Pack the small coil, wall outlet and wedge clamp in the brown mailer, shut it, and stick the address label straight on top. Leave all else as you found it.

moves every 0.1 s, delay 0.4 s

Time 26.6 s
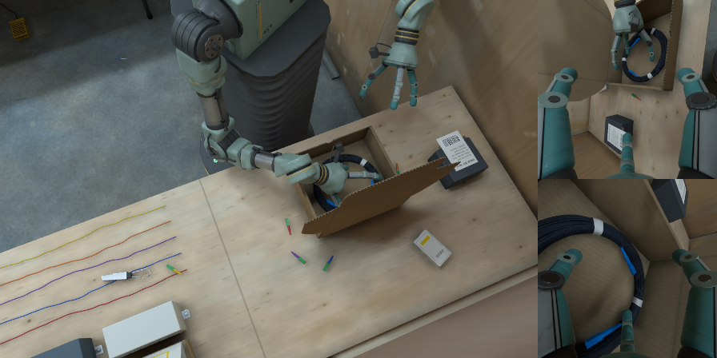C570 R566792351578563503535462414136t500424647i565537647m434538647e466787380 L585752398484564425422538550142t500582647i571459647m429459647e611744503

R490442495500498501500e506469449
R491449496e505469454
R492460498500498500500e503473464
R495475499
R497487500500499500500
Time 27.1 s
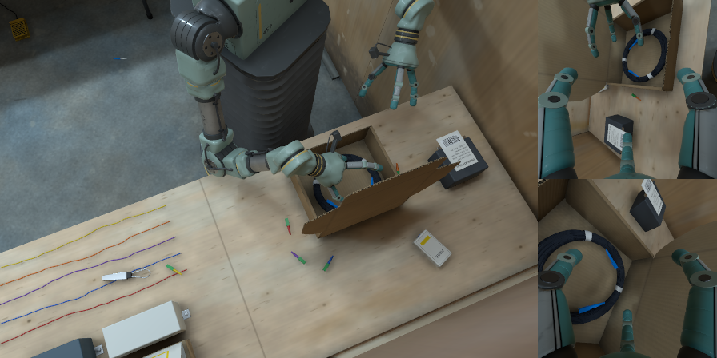C570 R561769350577563504536462415136t500424647i565538647m434538647e467778361 L585752398484564425422538550142t500582647i571459647m429459647e611744503

hold
hold
hold
Le496509496
Le489522491
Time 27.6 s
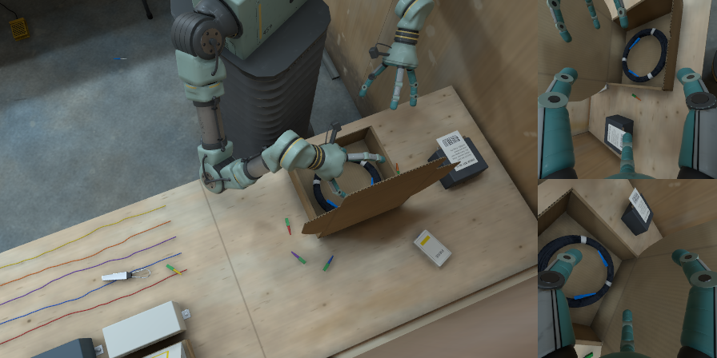C570 R559756349577564506538462416136t500424647i565538647m434538647e467771352 L584752398484564425422538550142t500582647i571459647m429459647e611744503

Le481534484
Le477539480
Le474539477
Le473537474
Le472534471
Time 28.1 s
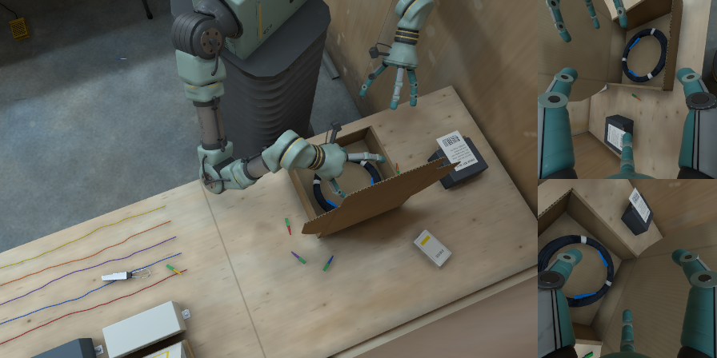C570 R559756348577564506538462416136t500424647i565538647m434538647e467770351 L585752398484564425422538550142t500582647i571459647m429459647e610746502

Le471532469
Le470529468
Le470525467
Le470522466
Le472518467
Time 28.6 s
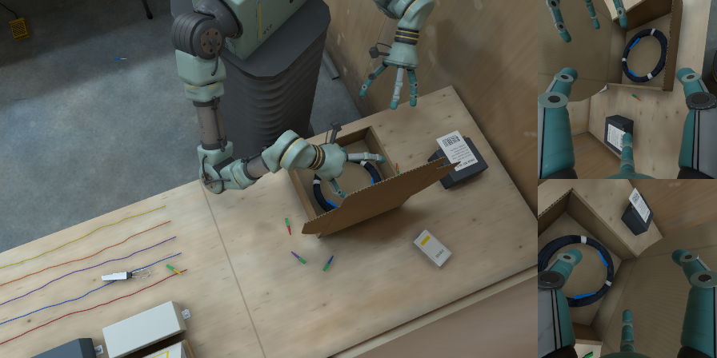C570 R559756348577564506538462416136t500424647i565538647m434538647e467770351 L584752398483564425422538550142t500582647i571459647m429459647e597765491

hold
hold
hold
hold
B500500499
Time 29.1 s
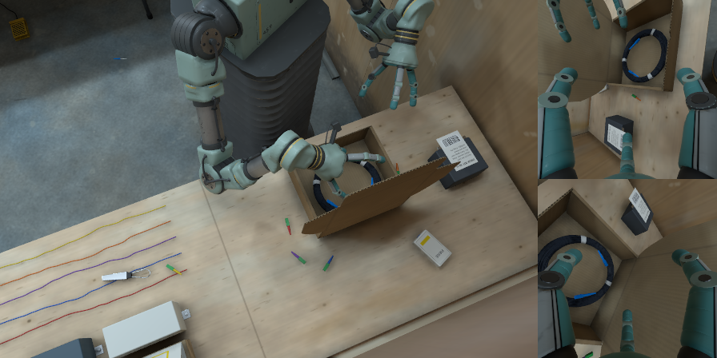C570 R559756348577564506538462416136t500424647i565538647m434538647e467770351 L584752398483564425422538550142t500582647i571459647m429459647e585774478

B500502493
B500506484
B500510473
B500514462
B500517452
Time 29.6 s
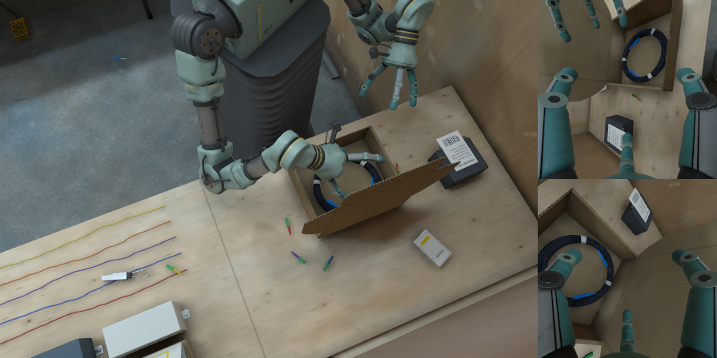C570 R558756348577564505538462416136t500424647i565538647m434538647e467770352 L584752398483565425422538550142t500582647i571459647m429459647e585774477

B500520443
B501523435
R500499501 B501526428
B502528422
B502529418
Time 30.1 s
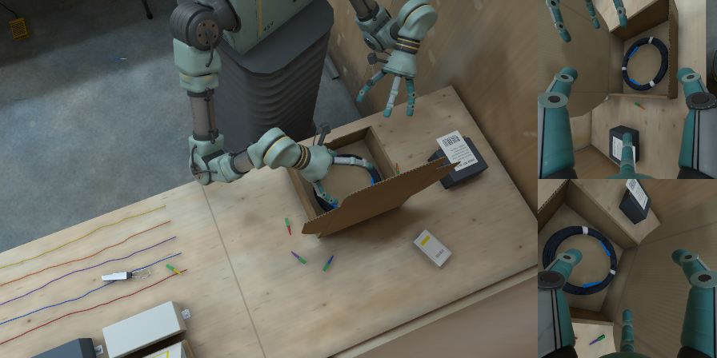C570 R547756345577564495526462411136t500424647i565538647m434538647e457770361 L580752390473564428430538561142t500582647i571459647m429459647e591774469

B502530415
B501530413
B501531412
B501530414
B502530417
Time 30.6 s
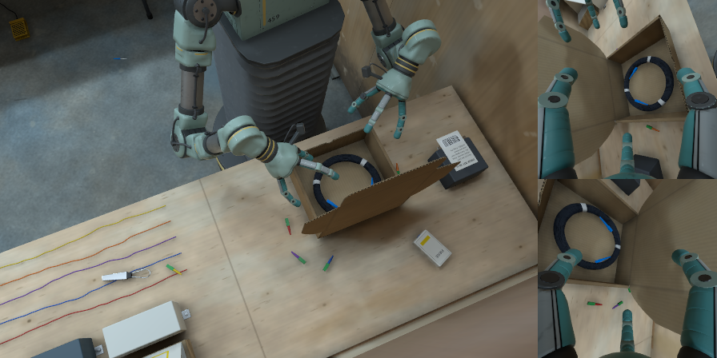C570 R528756342573564476504462408136t500424647i565538647m434538647e445770377 L570752378457565437447538576142t500582647i571459647m429459647e599774454

B502528421
B501526425
B501524432
B501521440
B500518449
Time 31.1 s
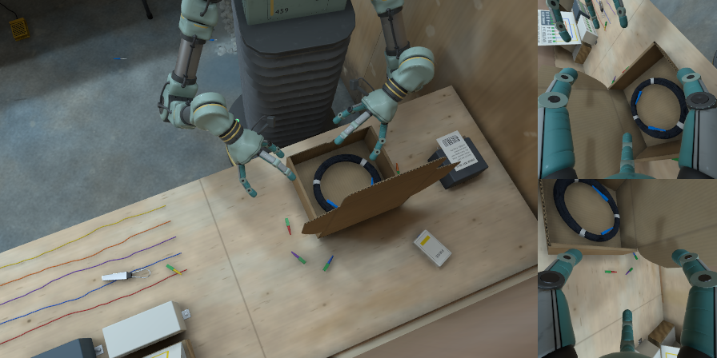C570 R501756346562564454474462411136t500424647i565538647m434538647e433770408 L552752367439565454474538589142t500582647i571459647m429459647e604774427

B500514459
B500511469
B500507480
hold
hold
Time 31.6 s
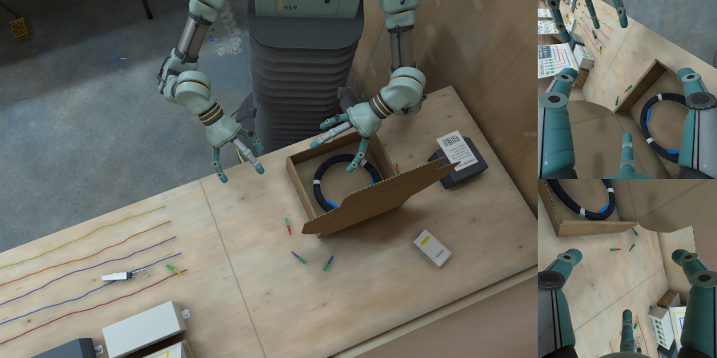C570 R486756352552564443458462418136t500424647i565538647m434538647e432770425 L541752363431565466491538592142t500582647i571459647m429459647e603774414

hold
L515508498 B500500500
L531517494e511510519
L550524492500497500500e517515530
L558524494500494501500e517515535
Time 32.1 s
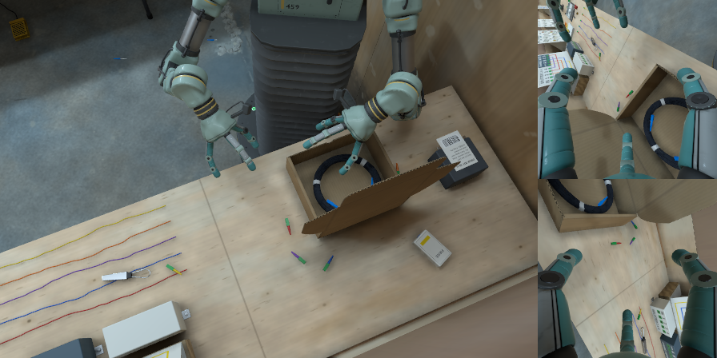C570 R483756355549564441454462420136t500424647i565538647m434538647e432770431 L538752363430565470495538592142t500582647i571459647m429459647e602774409

L564522498499490501500e519515539
L565520501499487501500e516514540
L565517504499484501500e513513540
L565514506499481502500e509512539
L566512507498479502500e505511538
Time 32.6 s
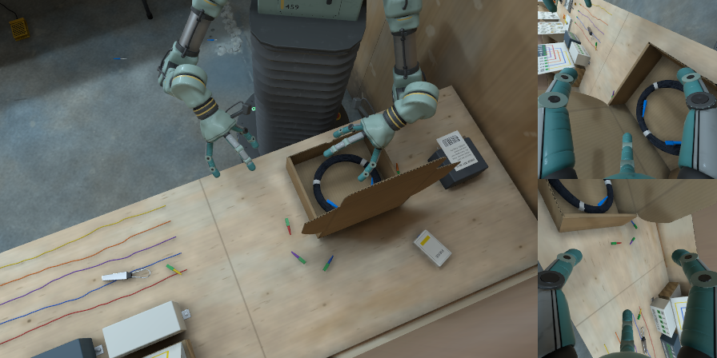C570 R483756355549564441454462420136t500424647i565538647m434538647e432770431 L554760360431564467491538592142t500582647i571459647m429459647e608778417

L566510508498478502500t500499501i498501501m502501501e501511534
L566508508498477501500t500499500i499500500m501500500e497509529
L564506507498477501500e494508522
L563505505497476501500e490506516
L562505502497476502500t500499500i499501500m501501500e488505508
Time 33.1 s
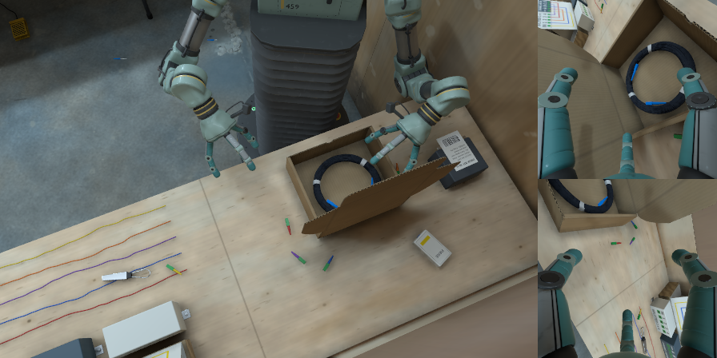C570 R483756355549564441454462420136t500424647i565538647m434538647e432770431 L583767361440561449467539586142t500582647i571459647m429459647e614783435

L563505497497477501500t500499500i500501500m500501500e487504498
L562505491498478501500t500501500e488501487
L558505481498482500500t500501500i501500500m499500500e490497473
L550506471499487500500e493493463
L537507459499495500500t500499500e498488455
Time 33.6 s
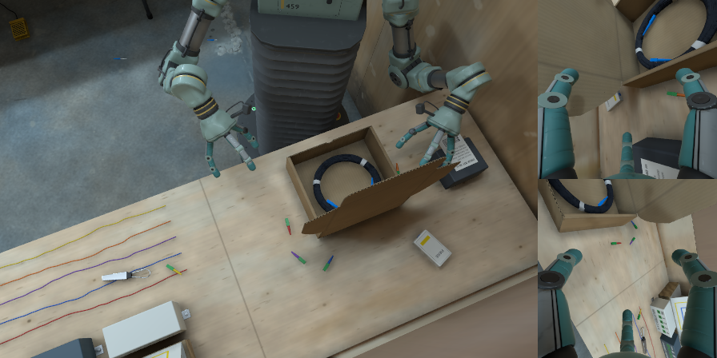C570 R483756355549564441454462420136t500424647i565538647m434538647e432770431 L611770362459557429439541568142t500580647i569460647m431460647e612787446

L524508451500502499500i499500500m501500500e503483451
L510509446501509499500e507479451
L501509445502514498500e509475451
L493509445503517498500e510471452
L489509446503519498500e511467452
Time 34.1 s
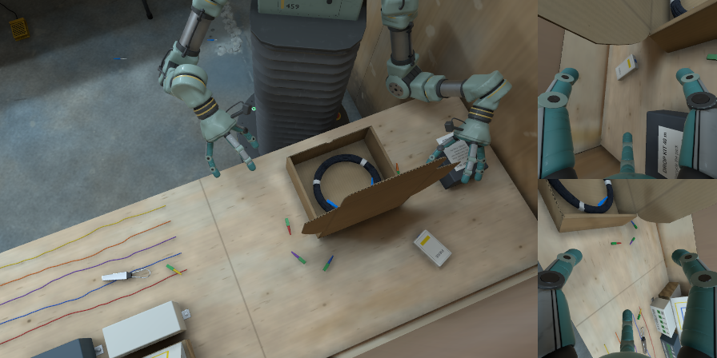C570 R483756355549564441454462420136t500424647i565538647m434538647e432771431 L635774348473555421427541554142t500580647i570460647m430460647e609784431

L485509447503520498500e511463452
L484508450502520498500e510461454
L487504465501515498500
hold
hold
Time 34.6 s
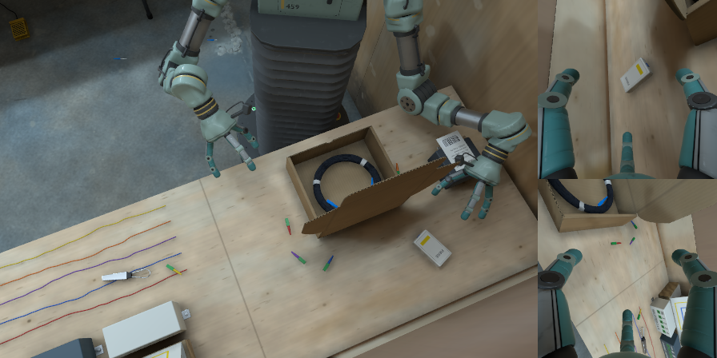C570 R483756355549564441454462420136t500424647i565538647m434538647e432770431 L633779325456559432443540572142t500580647i569460647m431460647e614772411

hold
hold
hold
hold
L498499500
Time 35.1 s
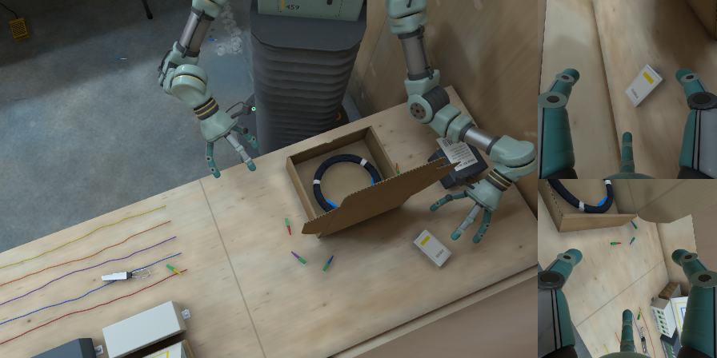C570 R483756355549564441454462420136t500424647i565538647m434538647e432770431 L629781316448560439454540579142t500580647i569460647m431460647e616764403

L497498500
hold
hold
hold
L494504493
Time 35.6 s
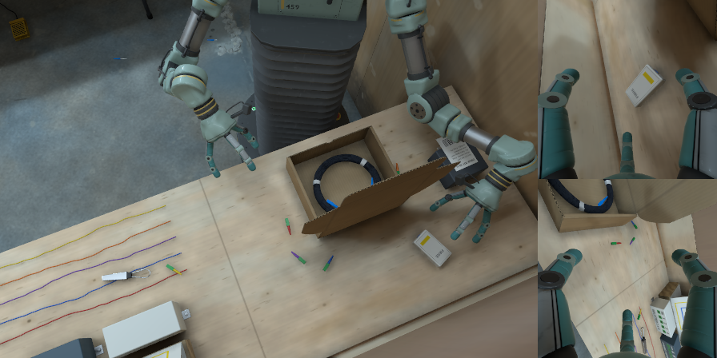C570 R483756355549564441454462420136t500424647i565538647m434538647e432770431 L629781316449561439454540579142t500580647i569460647m431460647e615764403

L487510485
L479519476500499500500
L476524473
L477527475
L482525479
L487520485
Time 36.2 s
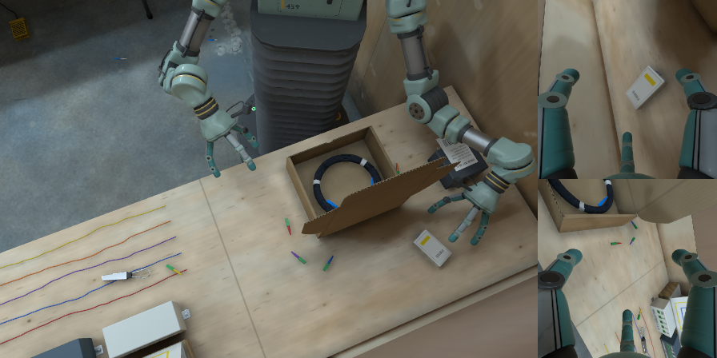C570 R483756355549564441454462420136t500424647i565538647m434538647e432770431 L627783314448560439453540579142t500580647i569460647m431460647e614764402

L490516490t500496500i497502500m503502500
L494510495t500496501i495503502m505503502
L497507499t500488503i485509504m516509504
L500504502t500497499i497502499m503502499
Lt500495499i497502498m503502498
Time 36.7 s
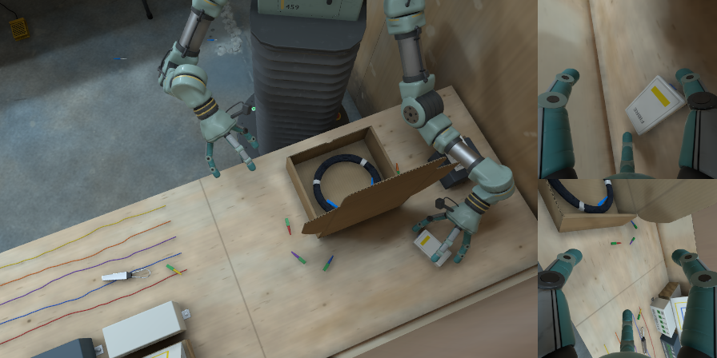C570 R483756355549564441454462420136t500424647i565538647m434538647e432770431 L619794303449561439453540579142t500580647i569460647m431460647e610762398

L501501503t500495498i497502497m503502497
L501500503t500492500i493504499m507504499
Lt500491500i492505500m508505500
L500499502t500498500i496502500m499500500
Li495503501m506504501
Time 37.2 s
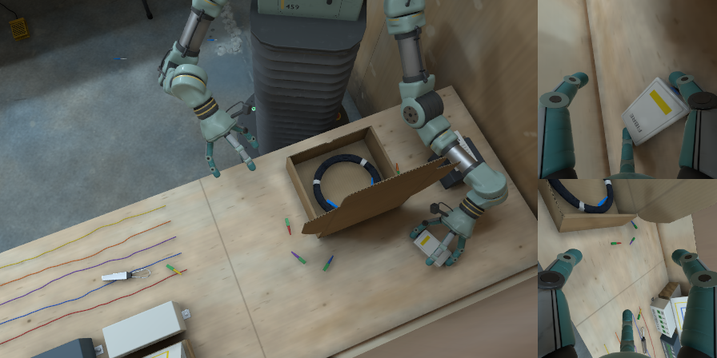C570 R483756355549564441454462420136t500424647i565538647m434538647e432770431 L617798302449561439453540579124t500571647i560465647m440465647e609761397

Lt500487501i481511500m521514500
Lt500475500i468519495m536522496
Lt500469499i466519493m537524494
Lt500472499i478513493m531527493
Lt500474498i497501499m516529496
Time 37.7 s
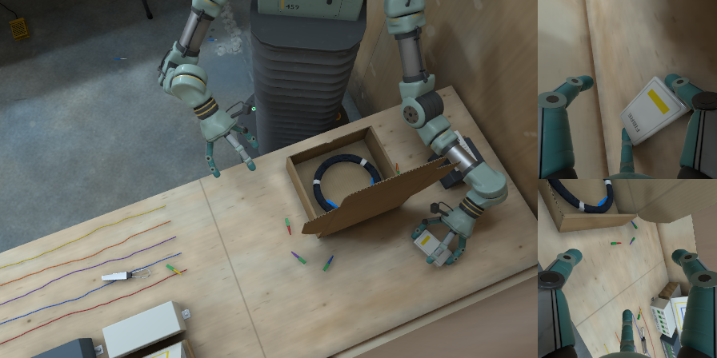C570 R483756355549564441454462420136t500424647i565538647m434538647e432770431 L618798302449561439453540579112t500566647i552470647m444467647e610761398

Lt500481499i512493504m504528498
L500498502t501485500i518490505m501524499
Lt501488501i517490504m502520500
L500497503t501490500i512493501m506515500
Lt500491501i509495501m507512501
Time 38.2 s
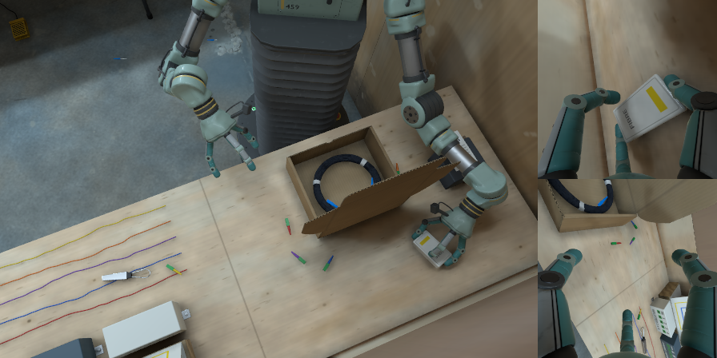C570 R483756355549564441454462420136t500424647i565538647m434538647e432770431 L618798302449561439453540579079t500563647i519489642m458462646e610761397

Lt500492500i507496500m507510500
Lt500493500i505497500
Lt500493501i504498500m506509501
R493501501500503500500t500502501i497498501m502499501 L500493502t500494501i503498500m506508501
R480504502500508500500t500509502i488493503m511494503 L502484502
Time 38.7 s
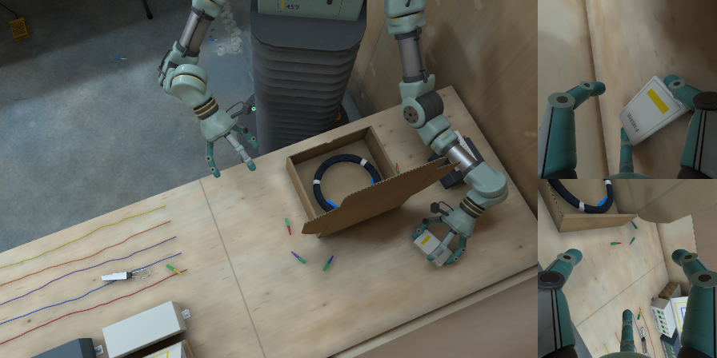C570 R483756355549564441454462420136t500424647i565538647m434538647e432770431 L618798302449561439453540579098t500564646i539478646m447466646e610762398

R466507502499514500500t500505500i496498500m504498500e496508519 L508475507500499500500i502499500
R455510503499519500500e496511525 L518470513500498499500m506507501
R451511503499522500500t500500498i501501498m499501498e499512526 L528469522500496499500
R450511503499523500500t500501499m501499499e501511525 L533469529500495500500e510505510
R451511503499524501500t500503500i497498500m503498500e504511522 L533470537500493500500
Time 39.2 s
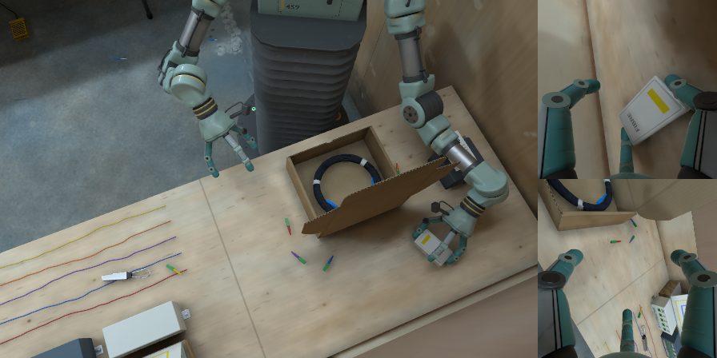C570 R479757355546564439450462422124t500429648i559534648m439535648e430771435 L618796302449561439453540579104t500565646i545474647m447466646e610762398

R452511503500524501500t500505500i497498500m503498500e507511519 L530470542500491501500
R453512502500524501500t500505500i496497500m503498500 L525473548500489500500
R453511502499523500500i496498500m503498500 L519475552500488501500
R454511502499523500500t500502500i496498500m503498500 L512478556499487501500
R454511503499523500500t500502500i496498500m504498500 L506481558499488501500e501526542
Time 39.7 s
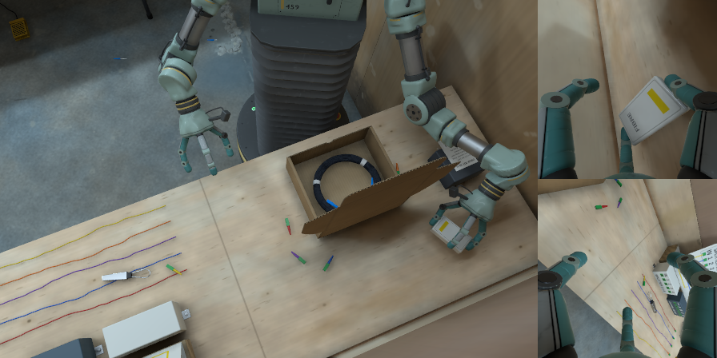C570 R460762355527563427430461441121t500431647i559534647m441534647e430775444 L629784311453561436448540575105t500565646i545474647m447466646e613764402

R455510502499524501500t500502500i496497500 L500483559499489501500e499525544
R455510502500524501500t500503500i496498500m504498500 L494486559499490501500e499523546
R456510501500524501500t500505500i496497500m504498500 L486488558499492501500e499522549
R456510501500524501500t500504500i496498500m504498500 L478491556e498520551
R457510501499524500500t500509500i495498500m504498500 L469493550499501501500e497516547
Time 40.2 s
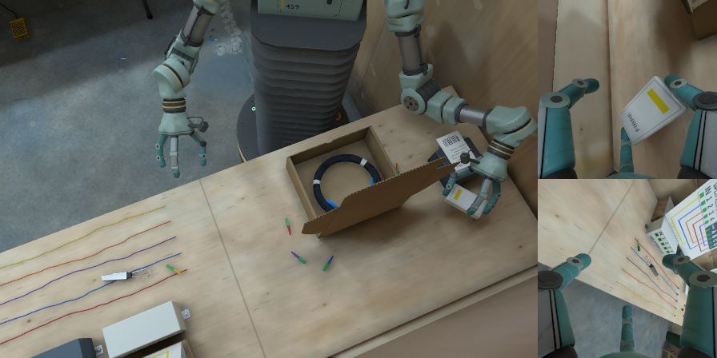C570 R439767355500563422414461468110t500436647i553531647m445532647e433779451 L638774333466560428435540564105t500565646i546474647m447466646e615775417

R456510502499523501500t500503500i496498500m504498500 L460496542500506501500e497512542
R457510502499523500500t500508500i496497500m504498500 L453497531500511501500e498508533
R456510501499523501500t500501500i497498500m504498500 L448497521501515500500e501504523
R457509500499524501500t500507500i496497500m504497500 L447496512501518500500e502502510
R456510500499524501500t500502500i496498500m504497500 L447496506501519500500
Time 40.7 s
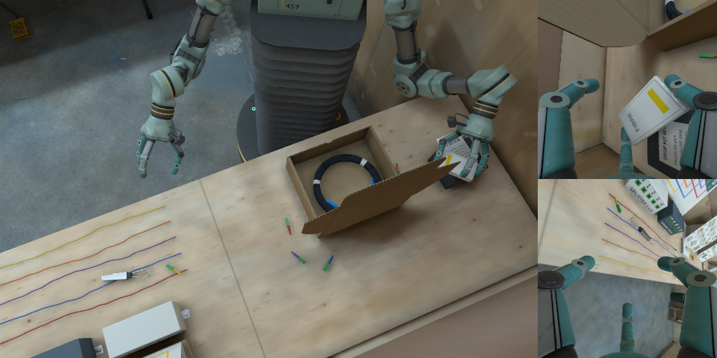C570 R419772356472562427408460500097t500443647i547527647m450529647e438782451 L632770357473559424428541557105t500565646i546474647m447466646e614784438

R457510501499524500500t500504500i496498500m504497500 L449495500501519500500
R456510501499523500500t500505500i496498500m504498500 L450493497500518500500e505496487
R456509502500523501500i496498500m504498500 L451491494500518500500e502495480
R456509501500523501500t500505500i496498500m504498500 L452490492500517500500e499495475
R456509501499523501500t500505500i496498500m504497500 L453489491500516500500e499493472
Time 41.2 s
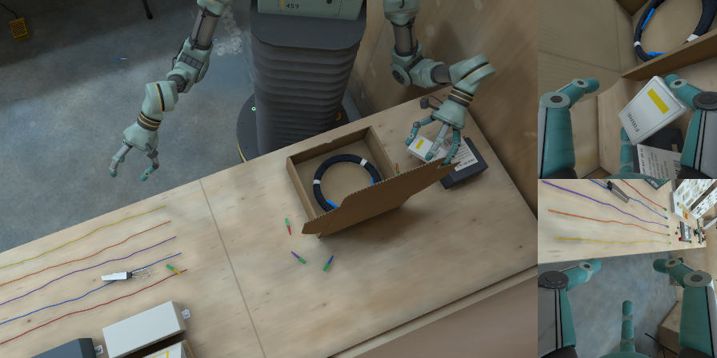C570 R397777356446561442416460535082t500451647i542524647m457525647e442782445 L608768366457560432443540572105t500565646i546474647m447466646e615786447

R456510501499523501500t500505500i496498500m504497500 L454488490501514500500e497493470
R458509501499522501500t500505500i496497500m504497500 L454487491501513500500e495493469
R462507501499520500500t500504500i496498500m505498500 L455486491500512500500e493492467
R473505501499514500500t500503499i496498499m505498499 L464488493500510500500e492493473
R485502501500508500500t500511497i486492496m514492496 L478492496e494496483
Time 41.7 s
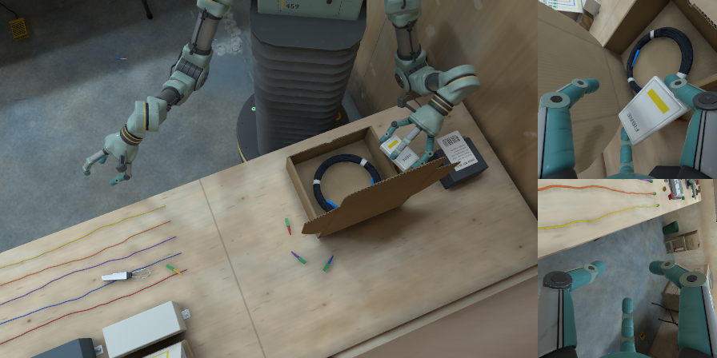C570 R378782357430561463433460562069t500458647i536521647m462522647e440778436 L587765363442560446464540584105t500565646i546474647m447466646e615784438

Rt500504499i496497499m505497499
Rt500498501i502501501m498501501
Ri507504502
hold
hold
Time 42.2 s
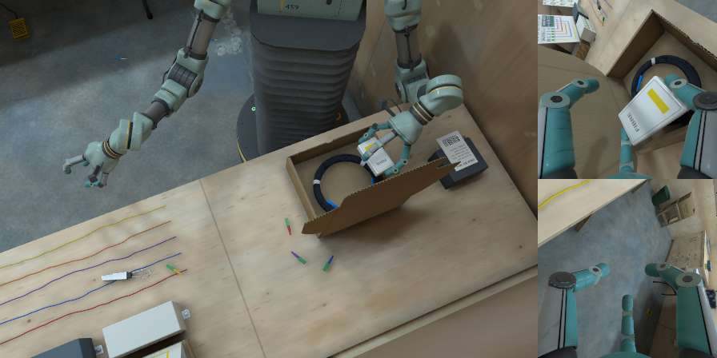C570 R364785357423560480449460576048t500467645i527516645m472516645e438773429 L571761360435561455476540589105t500565646i546474647m447466646e613781428

hold
R501500501 L502499500
hold
R501499501
hold
L500499501
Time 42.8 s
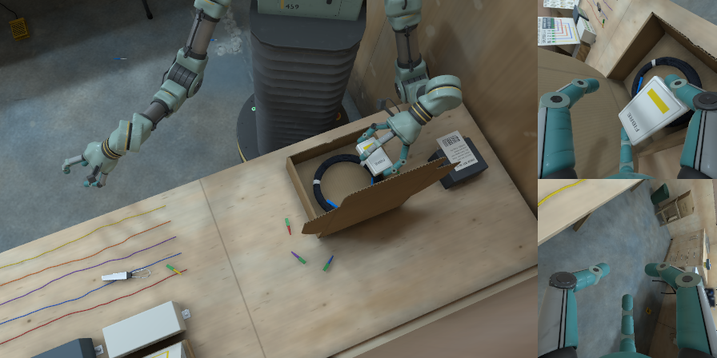C570 R364785357423560480449460576058t500463647i532518646m468519647e438773429 L571761360435561455476540589105t500565646i546474647m447466646e613781428

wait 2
B499497508
B497490521
B496482538
B495476553
B494471565
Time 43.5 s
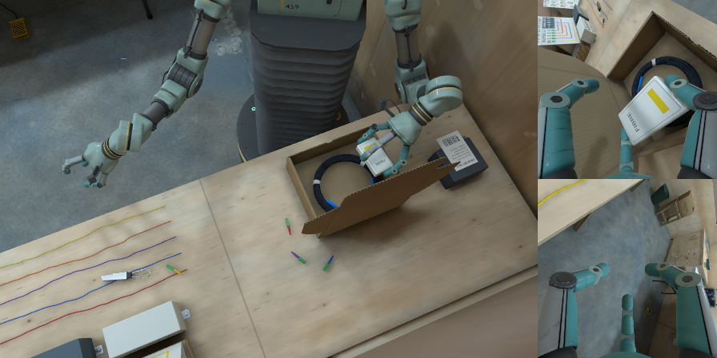C570 R364786357423560480449460576058t500463647i532518646m468519647e438773429 L571761360435561455476540589105t500565646i546474647m447466646e613781428

B493467573
B493465577
B493465577
B493467573
B494470566
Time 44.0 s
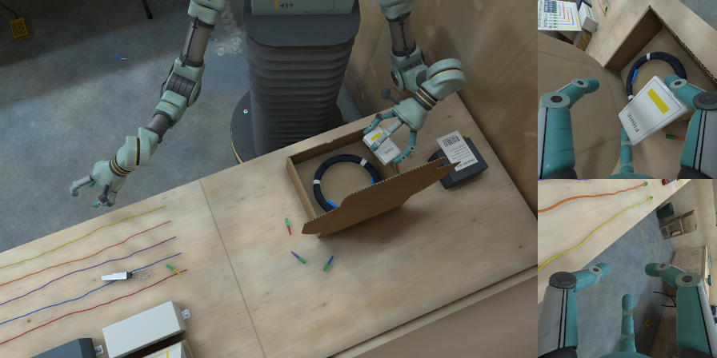C570 R374785338426560470439460568058t500463647i532518646m468519647e437773420 L578761369441561447464540584105t500565646i546474647m447466646e610781443

B495475555
B496482541
B497489525
hold
hold
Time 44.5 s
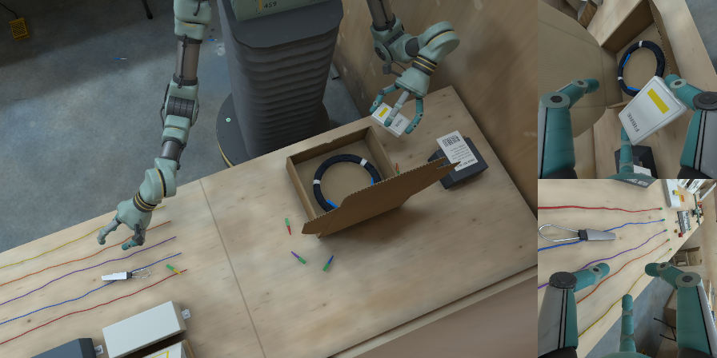C570 R399786305437560451423460549058t500463647i532518646m468519647e438773399 L587761390458561432442540571105t500565646i546474647m447466646e597781471

hold
hold
hold
L492501491500499500500
L485503480500498500500
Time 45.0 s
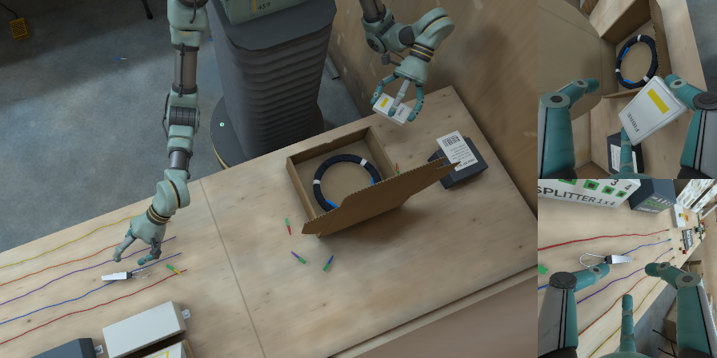C570 R407786298440560447420460544058t500463647i532518646m468519647e439773396 L589761395462561430438540568105t500565646i546474647m447466646e594781475

L477507467500496500500e463507464
L472508459500495500500e451507457
L468510455500494500500e441506454
L467509453500494500500e437502455
L467510453500494500500e436498459
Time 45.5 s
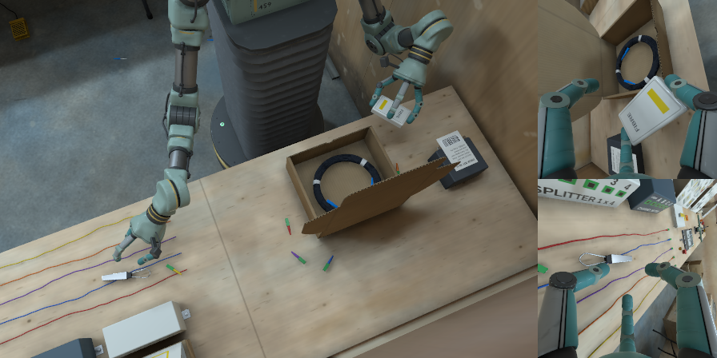C570 R406785298440560447420460544058t500463647i532518646m468519647e439773396 L586762391463561430437539567105t500565646i546474647m447466646e589782470

L467509454500495499500e437494463
L468510454500495499500e447492471
L469509456499495499500e467493481
L474508462499495500500e483495489
L480506471499495500500e496497494
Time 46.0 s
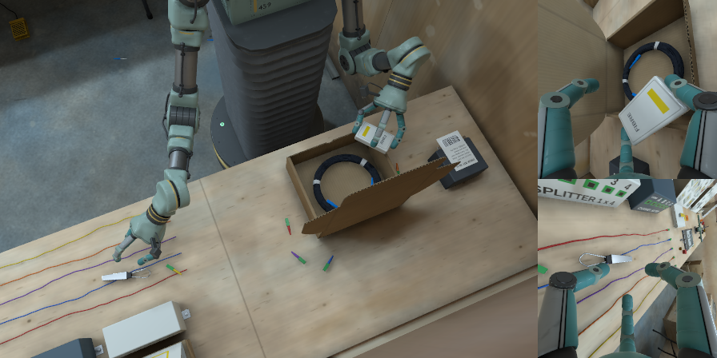C570 R406786298440560447420460544058t500463647i532518646m468519647e439773396 L573767371469561427432539562105t500565646i546474647m447466646e563783452

L489503483
hold
hold
hold
hold
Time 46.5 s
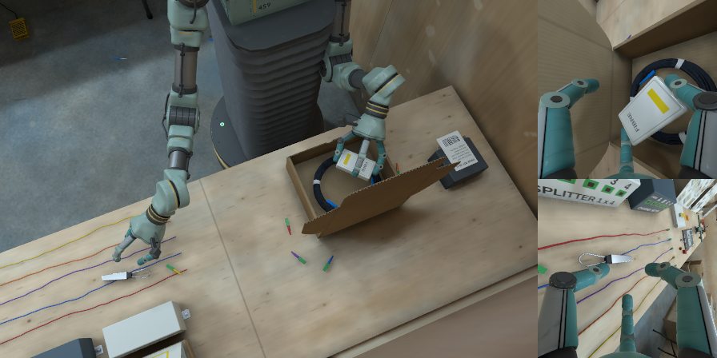C570 R406786298440560447420460544058t500463647i532518646m468519647e439773396 L561771354474561425428540557105t500565646i546474647m447466646e554781446

hold
L501498502
L502498502
hold
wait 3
Le511500502
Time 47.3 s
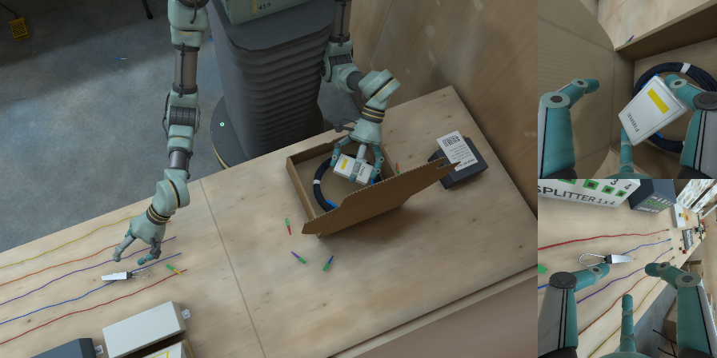C570 R406786298440560447420460544058t500463647i532518646m468519647e439773396 L560771353475561425427540556105t500565646i546474647m447466646e554781447

Le520501504
Le527501506
L501505501e522502507
L502515499
L502528497
L502537496
